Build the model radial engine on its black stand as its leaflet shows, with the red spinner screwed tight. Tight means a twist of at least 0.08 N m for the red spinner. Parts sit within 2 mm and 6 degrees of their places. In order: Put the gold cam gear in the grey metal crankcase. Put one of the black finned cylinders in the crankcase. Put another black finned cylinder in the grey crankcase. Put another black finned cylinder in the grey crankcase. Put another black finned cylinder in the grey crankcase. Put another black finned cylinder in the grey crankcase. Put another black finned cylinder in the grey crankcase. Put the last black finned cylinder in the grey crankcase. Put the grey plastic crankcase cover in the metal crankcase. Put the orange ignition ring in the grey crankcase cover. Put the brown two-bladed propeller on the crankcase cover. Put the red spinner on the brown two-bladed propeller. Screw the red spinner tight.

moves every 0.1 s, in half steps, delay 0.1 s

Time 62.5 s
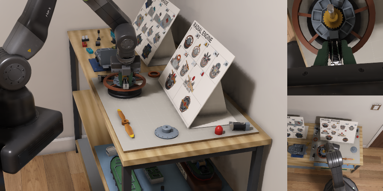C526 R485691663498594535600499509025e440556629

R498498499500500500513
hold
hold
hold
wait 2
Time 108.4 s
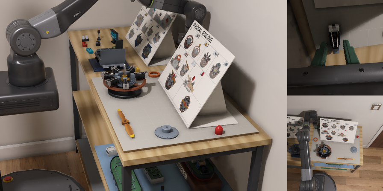C526 R553695730493600498403493476033e474599712

hold
hold
R497512501
R495526502501502498500
R495534502
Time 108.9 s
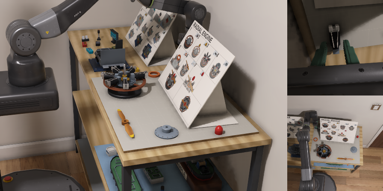C526 R553696730493600498403493476033e474599712

R496532501
R498528499
R498520499
R498510499
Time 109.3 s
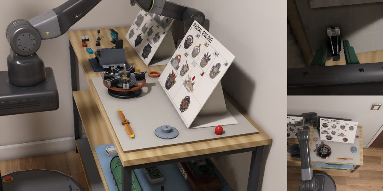C526 R553704730494600498403493477033e476603713

hold
hold
R498498499500500500484
hold
hold
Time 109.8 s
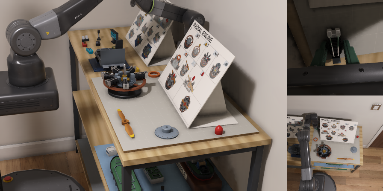C526 R552705730494600498403493477033e476603713

hold
hold
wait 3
R500476500500498500500
R499454504500496500500
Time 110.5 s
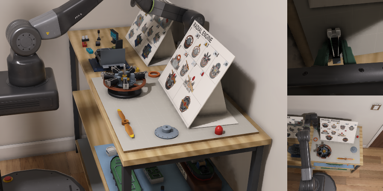C526 R552705730494600498403493477025e476603713

R497438514503486499500
R492432523503472499500
R485434531500456500500
R474440531498446499500
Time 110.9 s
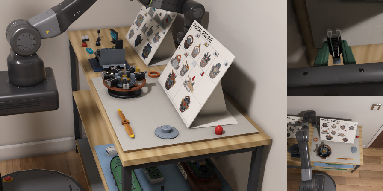C526 R552691734494600498408494461025e471595714

R460438517492444497500
R446436496486448493500
R437444473484460490500
R438458454484472490500
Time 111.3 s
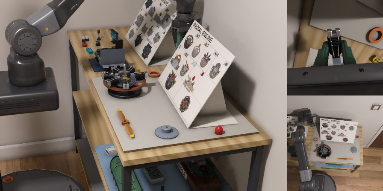C526 R544679737499600491428493431025e463585716

R446478442491482495500
R454494439496490499500
R457504436499496502500
R457506436503498503500
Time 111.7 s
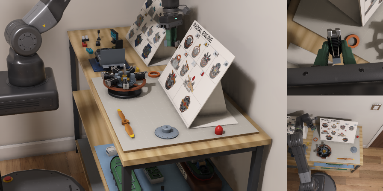C526 R532674726506599484439491421025e452570710

R457506436503498503500
R459506436503498503500
R459508436503500503500
R459508436503500503500
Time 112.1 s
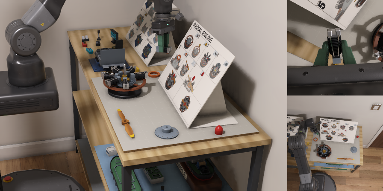C526 R523676712504599487441491420025e447564702

R459508436503498503500
R459508436502498505500
R459506436502498505500
R457506436503498503500
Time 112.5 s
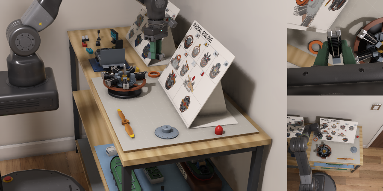C526 R514678697501599489442492419025e444559695

R457506436503498503500
R458508438503498503500
R458508438503498503500
R459512436503498503500
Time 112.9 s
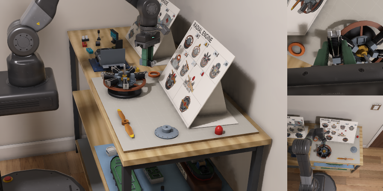C526 R505680683499600492443493418025e441555688

R461522442
R467532450501500503500
R476534466
R487532483
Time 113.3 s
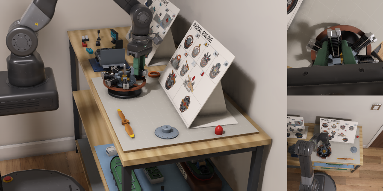C526 R496686670496600494444493417025e442555681

R494518494500498500500
R498504499
R499498502500500500500
hold
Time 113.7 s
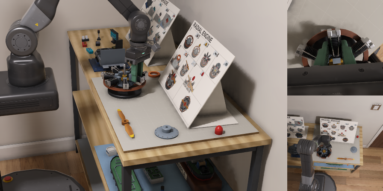C526 R496689668496600494445493417025e443556681

hold
R500504500499500497500
R500510500497500497500
R499512502
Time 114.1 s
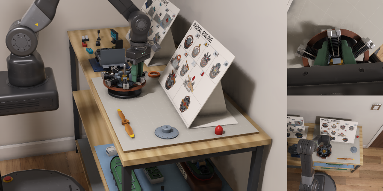C526 R496690668497600494445493417025e444557681

R499510502
hold
hold
R496502499
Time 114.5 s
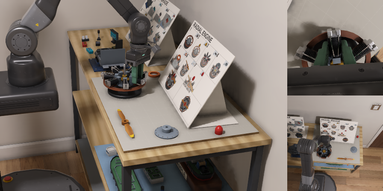C526 R496691669497600493445493417025e445558682

hold
R498504499
R498506499
R498508499
hold
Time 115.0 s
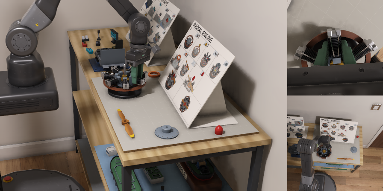C526 R496692669497600493445493417025e446558682

hold
R498498499
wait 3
R498500499500500500510
R498500499500500500508
hold
hold
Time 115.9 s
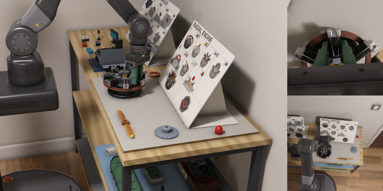C526 R496692668497600493445493417033e446558682

hold
hold
R500490500
R501474498499500497500
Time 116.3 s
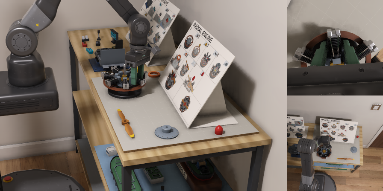C526 R496692668497600493445493417033e446558682

R502460488498502495515
R508456467495504490500
R516464438492504482500
R525482407486506474500
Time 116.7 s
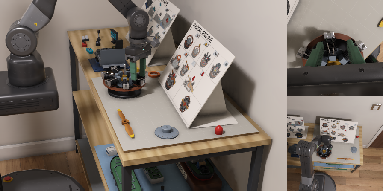C526 R498684663503599490443494418048e440554680

R530496386481510470500
R536506377479510469500
R537510384480508472500
R533512403485506478500
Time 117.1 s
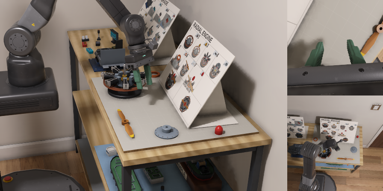C526 R505684638523594476436496423048e440554671

R526512420488506481500
R526510427487506483500
R528510427487506483500
R528512427489504483500
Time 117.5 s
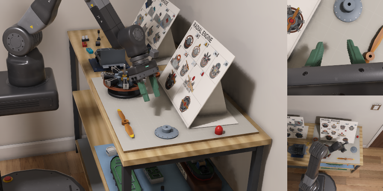C526 R512687620534588466432497426048e445558659

R528514427491504484500
R530514423489506483500
R530518423488506485500
R523518442491504488500
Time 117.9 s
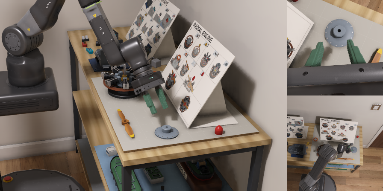C526 R519691601542579456429499430048e449567640

R513516469494502492500
R505508487
hold
hold
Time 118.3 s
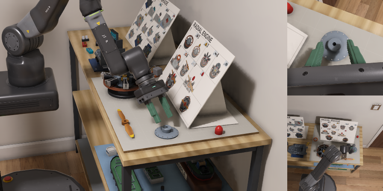C526 R521694596545577454428500431048e451570636

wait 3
R499498504
hold
hold
R497496501
hold
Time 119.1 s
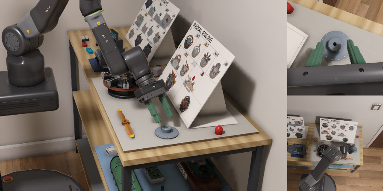C526 R521694596545577454428500431048e451570636

R497500501
R503508497
R509518493
R512526491
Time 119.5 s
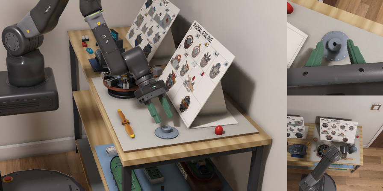C526 R522695596545577454428500431048e452571635

R509528493
R506524496
R501518498
R499508502
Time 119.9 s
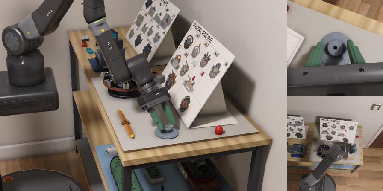C526 R524701594545577454428500431048e456576632

R499502502500498500500
R497498501
R497498501500500500477
hold
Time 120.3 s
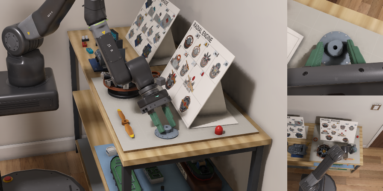C526 R524702594545577454429500430048e456576632

hold
hold
hold
hold
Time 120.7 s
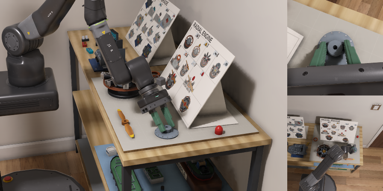C526 R524702594545577454428500430033e456576632

hold
hold
R497480503
R494460511499498497500
R483444530498496499500
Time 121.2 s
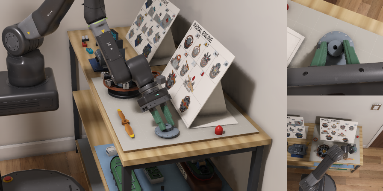C526 R523698595546576454429500430033e454573634

R472440554500492500500
R462444578500488500500
R454454592500486500500
R452462599500486500500
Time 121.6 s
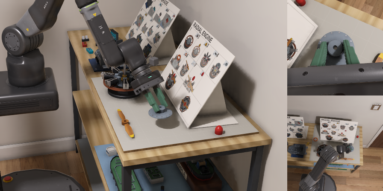C526 R517687608549576457434500425033e446564641

R451466601502486501500
R451466601502486501500
R450464603500484500500
R450464603500484500500
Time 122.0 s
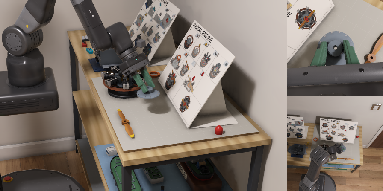C526 R505678633554576464444500417033e433552656

R450466603502486501500
R450466603502484501500
R451466601500484500500
R452468599500486500500
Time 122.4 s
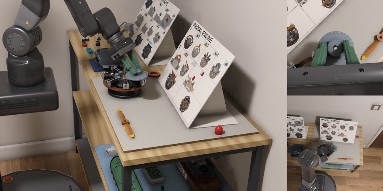C526 R494671656557576470454500411033e420545668

R455472596500486500500
R462482582500488500500
R469494563502490501500
R482506538
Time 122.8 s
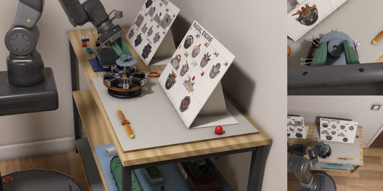C526 R486667674560576475462500408033e410542676

R492516516500496500500
R498512506500498500500
hold
hold
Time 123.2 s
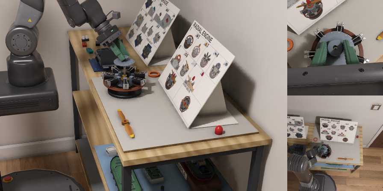C526 R485669676560577477463500407033e412543676

hold
R500500500
hold
R502506501
R502514501499500502500
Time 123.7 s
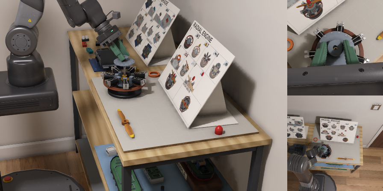C526 R485669676560577477463500407033e412543676

R503520499
R500526500
R498538499
R500546500
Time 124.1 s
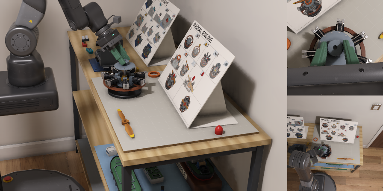C526 R485675676559577476463500407033e418544677

R500542500
R500530500
R500516500
hold
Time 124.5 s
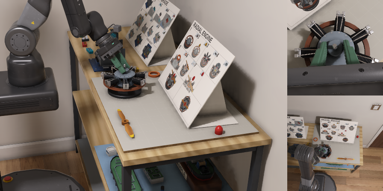C526 R485683676559577476463500407033e431549676

hold
R500500500500500500515
hold
hold
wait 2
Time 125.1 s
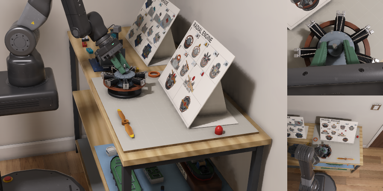C526 R485683676559577476463500407043e431550676

hold
R498496499
R499480502
R501462504500500500519
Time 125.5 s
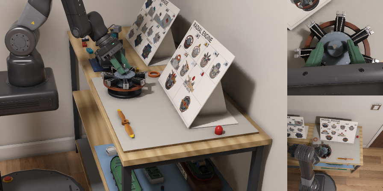C526 R485681676559577476463500407048e429549676

R508452518500496500500
R520454533500490500500
R535482555499484502500
R548514574501480504500
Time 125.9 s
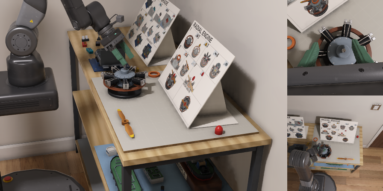C526 R488673682560577480468500405067e420545678

R556540586501476504500
R559554591501474503500
R560560594501474503500
R559558591501474503500
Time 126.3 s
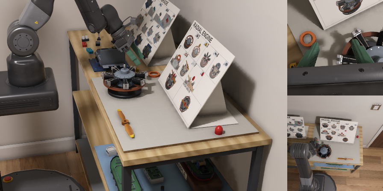C526 R503684703560579492488499401067e438554688

R551554582503476503500
R541548568503480503500
R526536546501486503500
R513524524
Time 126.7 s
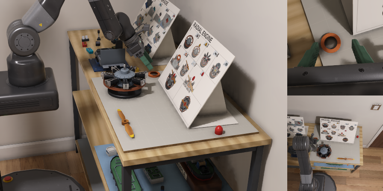C526 R512695718559581501503499400067e450564695

R506510508
R501502503501498498500
hold
hold
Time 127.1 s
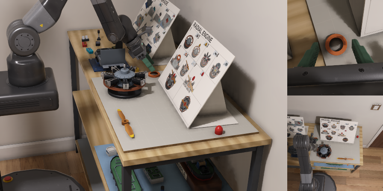C526 R513697720559581502504500400067e452565696

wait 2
R499498497
hold
R499500497
hold
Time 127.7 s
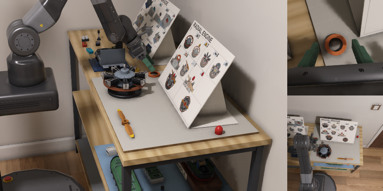C526 R513697719559581502504500400067e452565696

hold
hold
R508514501
R516528502
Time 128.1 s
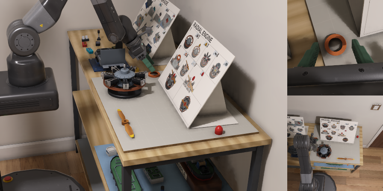C526 R514698719559581502504500400067e453566696

R515532501
R506526500502500501500
R500516500
R498504499
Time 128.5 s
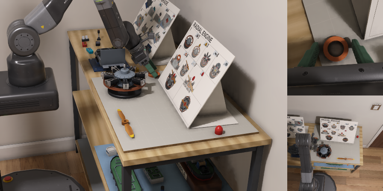C526 R516704720559581503504500400067e458571696

hold
R499498497500500500478
hold
hold
hold
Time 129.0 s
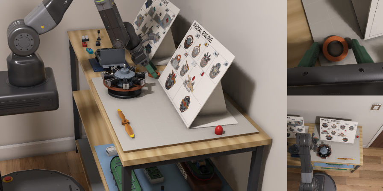C526 R516704719559581503504500400067e458571696

hold
hold
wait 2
R496480499500500500504
R494458494500502500500
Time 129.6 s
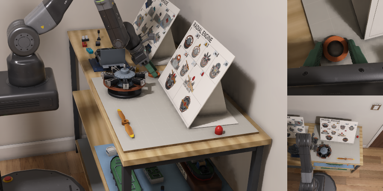C526 R516704719558581502504500400052e457570696

R483438477500508500500
R468426459500516500500
R454424439498522499500
R445430423498528499500
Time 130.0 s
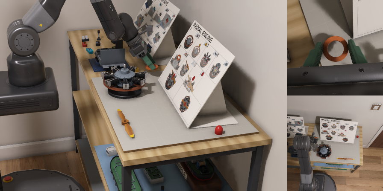C526 R513692715558581499498501400052e448561693

R439436414498532499500
R436440411498534499500
R435446409498536499500
R435454409499538502500
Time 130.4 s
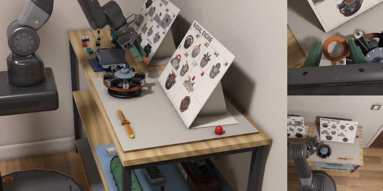C526 R498675694557581484472501404052e424547686

R441470417499538502500
R448488431497536501500
R464502453497526501500
R480506474498514499500
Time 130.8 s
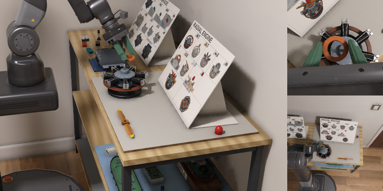C526 R487670679551581471450501413052e415544683

R492506487498506499500
hold
R500500500
hold
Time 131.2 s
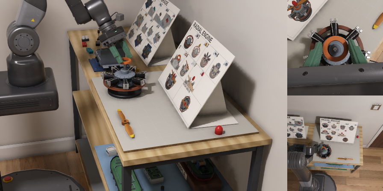C526 R485671675549581467444500417052e415544683

hold
hold
R500506500
R501516503502500501500
R501530503
